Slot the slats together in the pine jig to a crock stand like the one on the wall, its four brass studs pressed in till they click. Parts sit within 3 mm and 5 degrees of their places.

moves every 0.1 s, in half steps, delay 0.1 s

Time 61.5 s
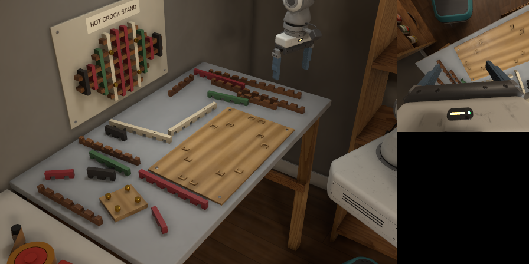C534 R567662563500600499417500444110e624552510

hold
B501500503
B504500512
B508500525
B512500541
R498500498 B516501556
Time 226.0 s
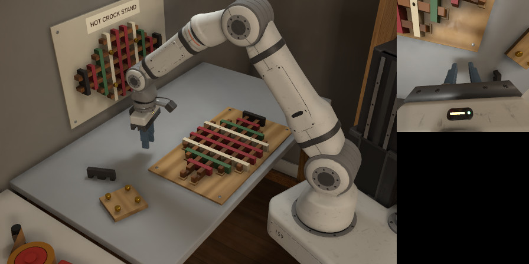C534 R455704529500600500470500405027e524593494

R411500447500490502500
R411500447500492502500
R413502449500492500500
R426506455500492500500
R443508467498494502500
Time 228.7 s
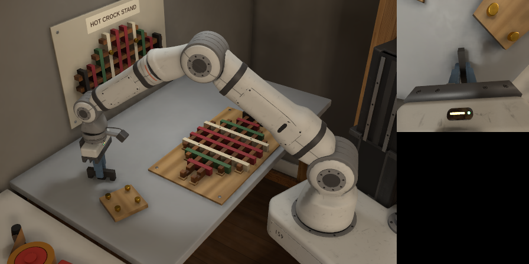C534 R424717510500600500481500402013e502611488

R504454499500502500500
R524434499500506500500
R550432500500510500500
R576448498500514500500
R592472496500516498500
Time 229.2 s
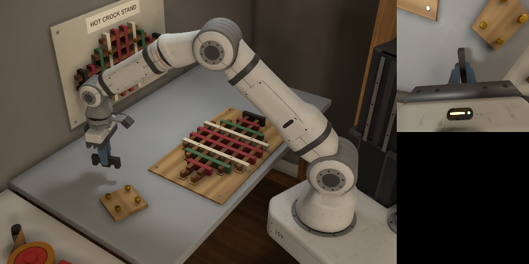C534 R431703510499600500476500403013e509603487

R600490495500518498500
R602498497500518498500
R604500497500518498500
R602500497500518500500
R602500497500518500500
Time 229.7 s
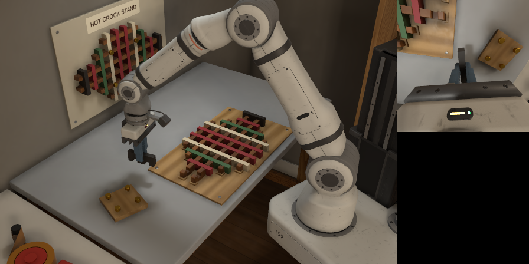C534 R458701509500600500460500408013e527588484

R602500497500520498500
R600504495500520498500
R598508496500518498500
R580516498500514500500
R556522499500510500500
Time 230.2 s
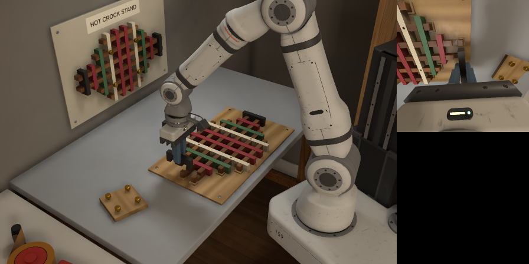C534 R485702508500600500445500416013e545579480

R528516498500506498500
hold
R500500500
hold
R500502500
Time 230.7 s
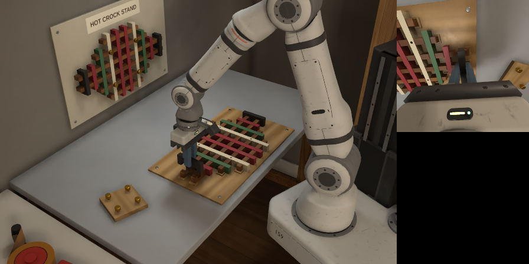C534 R490705508500600500442500419013e547578480

R504510499
R506518499
R504522501
R500522500
R500518500
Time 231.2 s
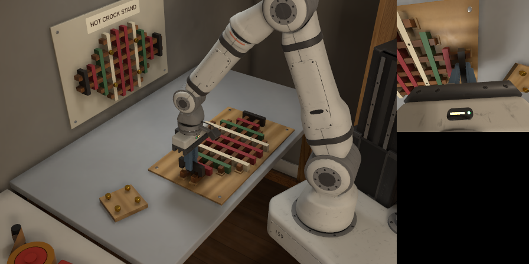C534 R491709508500600500442500419013e546579481

R500514500
R500514500
R500516500
R500516500
R500512500
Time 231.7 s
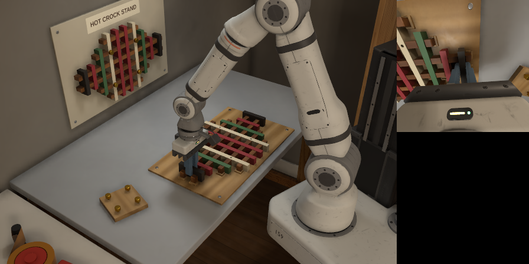C534 R491714508500600500442500419013e542580483

R500508500
hold
hold
R500504500500500500514
hold
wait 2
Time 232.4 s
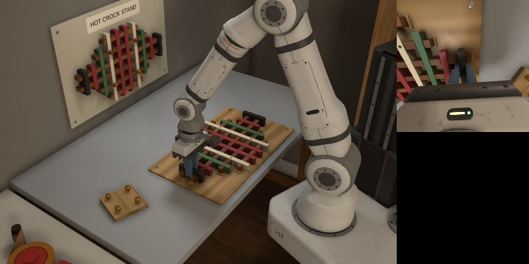C534 R491715508500600500442500419019e541581484

hold
hold
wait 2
R500478500500500500503
R498456496
R477448481
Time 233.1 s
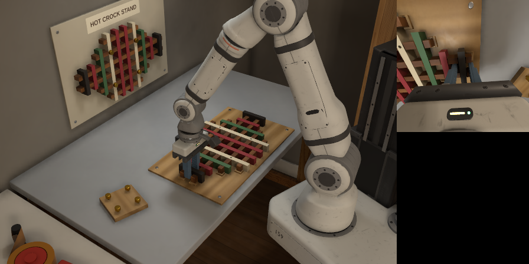C534 R491715508500600500442500419027e542581483

R453454464500502500500
R433470450500504500500
R426486443500506500500
R422498439498506500500
R419500438498506500500
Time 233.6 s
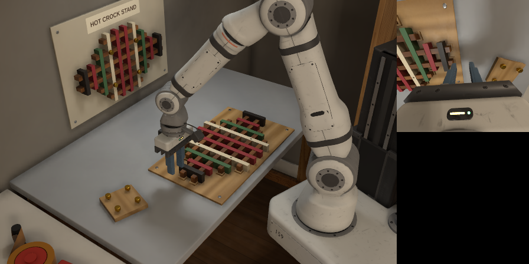C534 R478704498500600501440501420030e542580477

R419498438500506500500
R424498439500506500500
R435500450498504502500
R449500462498502502500
R473498479
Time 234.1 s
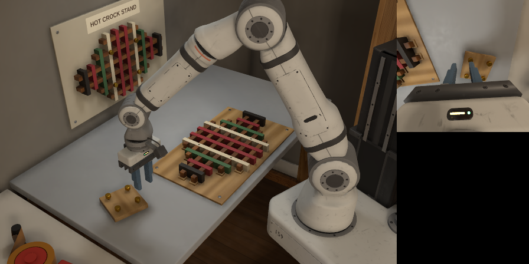C534 R458704482500600500436501423030e529585472

R491500493
hold
hold
R502518500
R502534502
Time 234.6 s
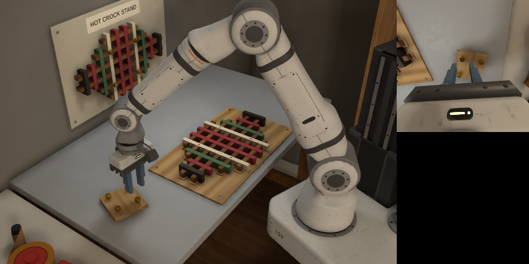C534 R454704479500600500436500423030e527586471

R502542502
R500540502
R500532500
R500522500
R500510500
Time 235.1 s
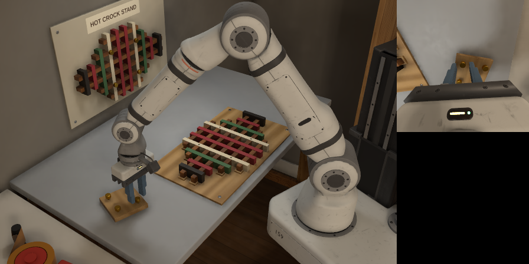C534 R454713480500600500436500423030e522590472

hold
hold
R502500500500502500470
hold
R500500500500500500500
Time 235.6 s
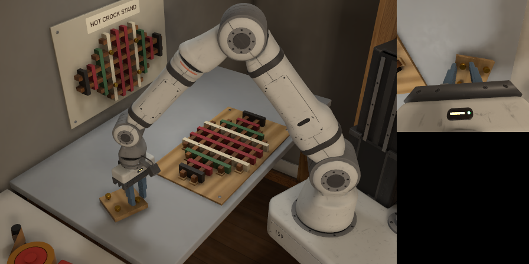C534 R455715480500600500435500424030e521590472

hold
hold
hold
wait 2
R500478500
R504456503
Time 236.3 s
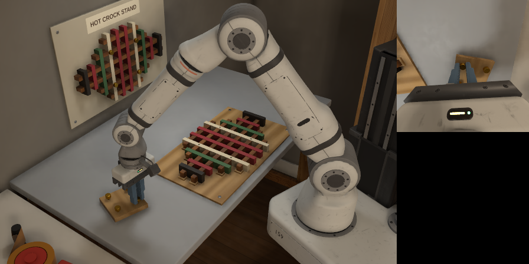C534 R455715480500600500435500424014e521590472

R522438515
R544434531500498500500
R564450544
R579474554500498498500
R584492558500496498500
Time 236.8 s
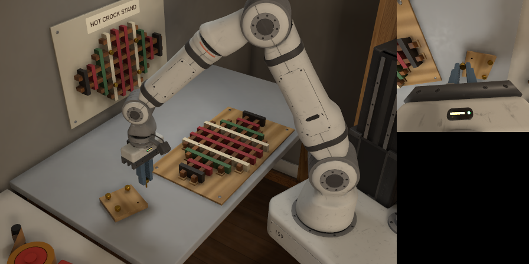C534 R463701485499600500436499423014e534582473

R584498560
R584500560502496500500
R584502560
R584502558502498498500
R584500558502496498500
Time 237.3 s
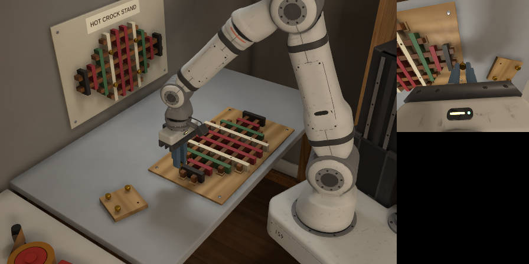C534 R485700501499600500438499421014e549577477

R584500560
R586500560
R586502560502496498500
R582506558
R567514548
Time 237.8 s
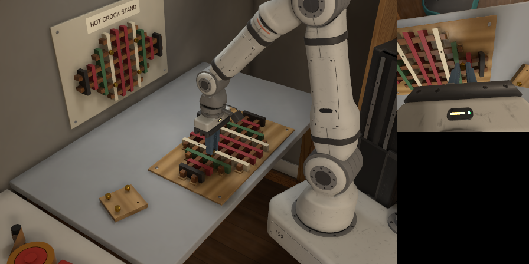C534 R508700517500600500441500420014e561575478

R549520534500498500500
R527514519
hold
hold
hold
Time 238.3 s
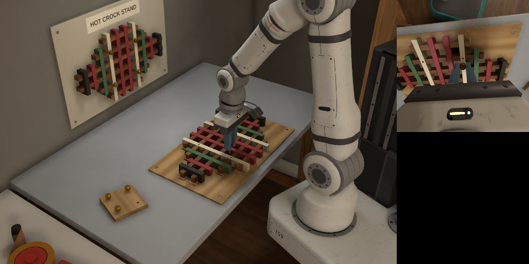C534 R519703525499600500442499419014e563575480

R504508498
R507514493
R505514495
R502510500
R500510500
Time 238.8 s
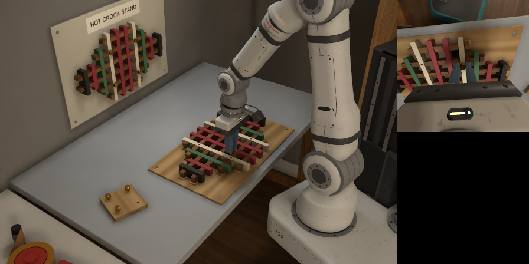C534 R520705524500600500442500419014e562575481

R500508500
R500506500
R500506500
hold
hold
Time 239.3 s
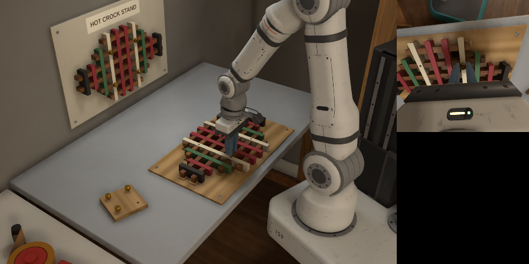C534 R520707524500600500442500419014e561575483

hold
R500508500
R500516500
R500520500
R500520500
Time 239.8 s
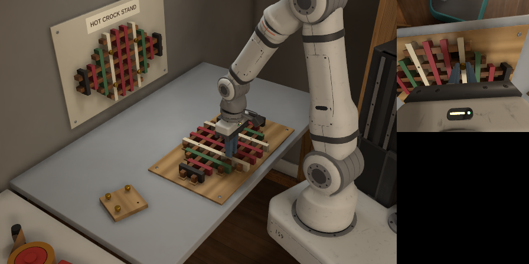C534 R520709524500600500442500419014e560576484

R500518500
R500518500
R500516500
R500512500
hold
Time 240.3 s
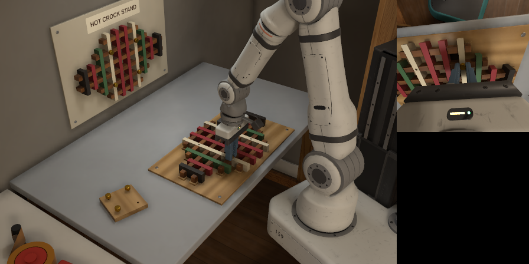C534 R520712524499600500442500419014e558576486

hold
R500508500
R500504500
R500498500
R500494500
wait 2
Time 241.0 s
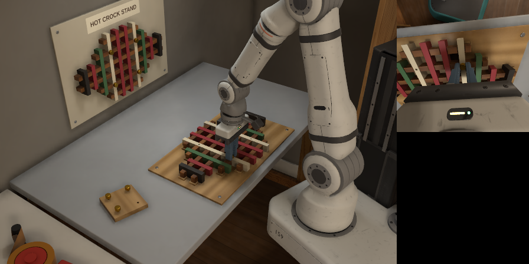C534 R520711524500600500442500419014e558576485

hold
R498502500500500500500
R500506500
R500506500
hold
hold
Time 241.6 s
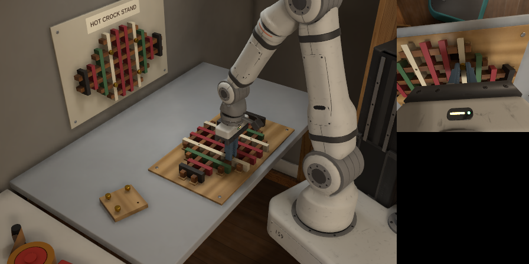C534 R520712524500600500442499419014e558576486

R500504500500500500513
hold
hold
hold
hold
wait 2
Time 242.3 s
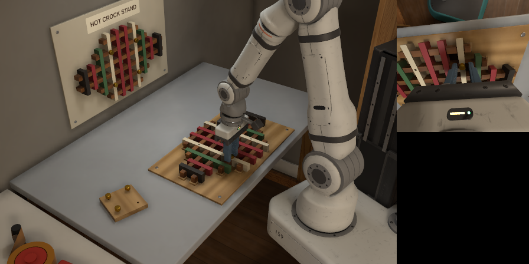C534 R520712523500600500442499419026e558576486

hold
R500480502500500500503
R496460499
R471460479
R443472461
R423486449500502498500
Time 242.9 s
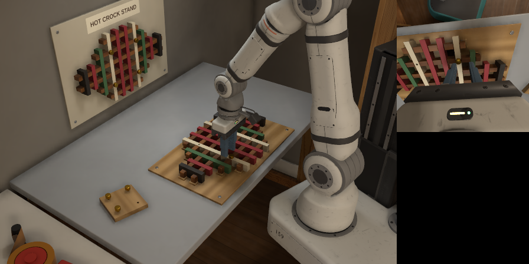C534 R516705521500600500442500419029e561575481

R416494442498504500500
R414500440
R412500441500502500500
R412500441500504500500
R412500441
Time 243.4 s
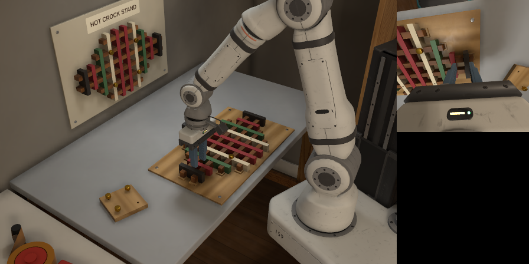C534 R494704506501600500440501420029e552576479

R414500442498502502500
R414498442498502502500
R414498440498504502500
R412500441
R414500442500502500500
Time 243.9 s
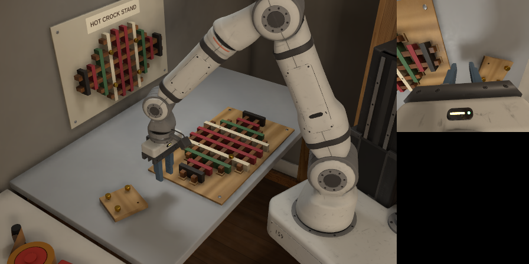C534 R471703490500600500438500422029e539581475

R414500442500502500500
R414500442498504500500
R416500444
R427500451500502502500
R445498463
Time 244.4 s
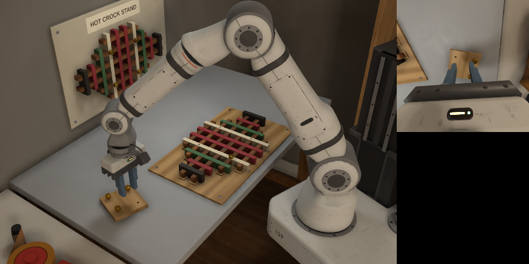C534 R448703475501600500436501423029e524588470

R471498479
hold
hold
hold
hold
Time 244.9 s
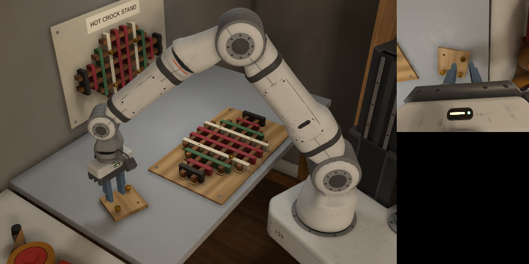C534 R442703471500600500435500424029e519591468

R500518500
R500536500
R498544500
R500540500
R502532500
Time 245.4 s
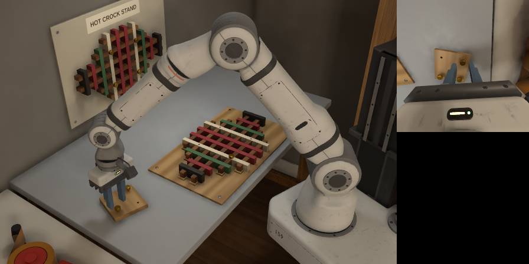C534 R442711471500600500435500424029e516593468

R500522500
R500510500
R500502500
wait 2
R500500500500500500470
hold
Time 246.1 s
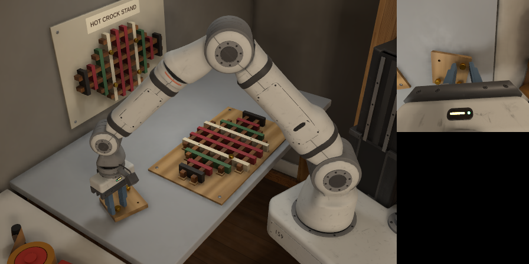C534 R442715471500600500435500424029e514595468

hold
hold
hold
hold
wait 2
R500476500
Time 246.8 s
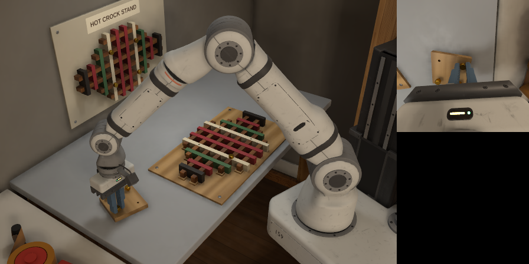C534 R442715471500600500435500424014e514595468

R504452503
R527434521
R550436542
R570454558
R581478566500498498500
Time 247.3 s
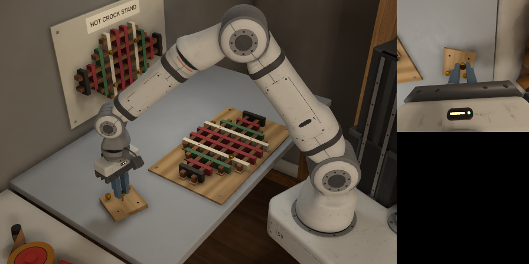C534 R448703475500600500436500424014e523589470

R583494570500496498500
R586498572
R586500572
R586500572502498500500
R586502572
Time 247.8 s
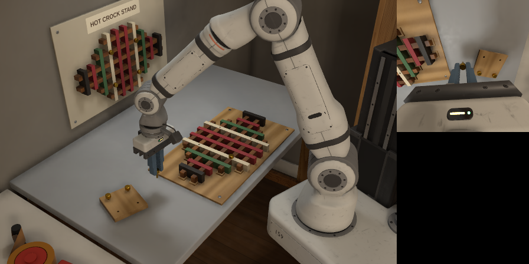C534 R470700494500600499437499422014e539581476

R587500570502498498500
R585500570
R586500572500498500500
R586500574500498500500
R586500572502498498500
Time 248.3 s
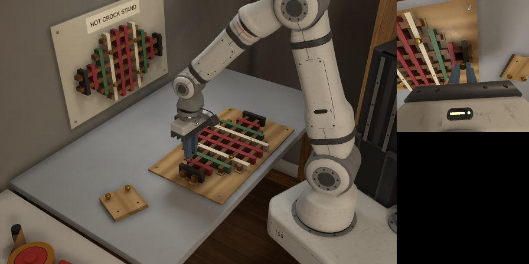C534 R493700513499600499438499421014e552577480

R586500572502496498500
R586500572
R586500574502498498500
R586500574
R588502572502498498500
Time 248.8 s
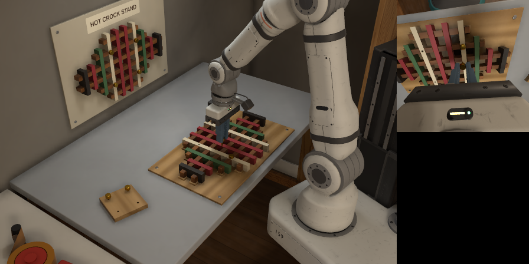C534 R516700532499600499440499420014e561575484

R585504570
R570512558502498498500
R550520544
R525516525
hold
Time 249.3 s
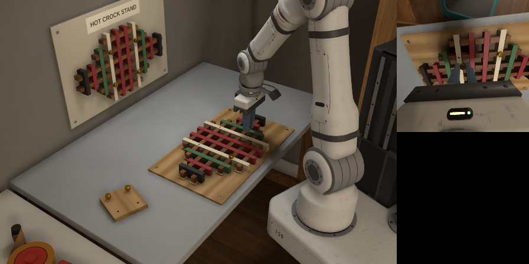C534 R535702548500600500442500419014e565576490

hold
hold
R504506498498500502500
R507512495
R505514495
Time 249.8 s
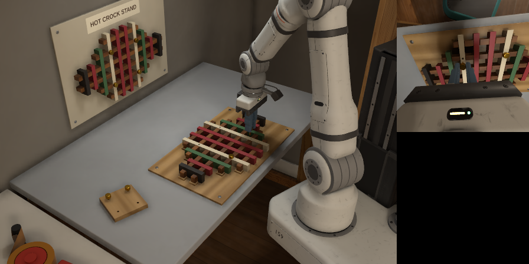C534 R536703549500600500442500419014e565577492

R502512498
R500510498
R500508500
R500506500
R500506500
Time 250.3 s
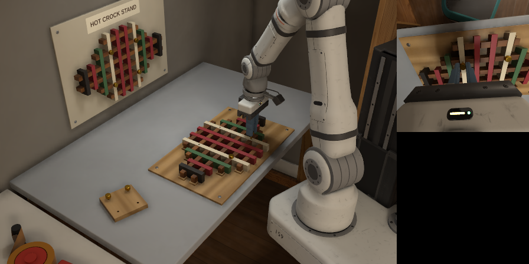C534 R537707548499600499442499419014e564577494

hold
hold
hold
R500506500
R500514500
R500520500
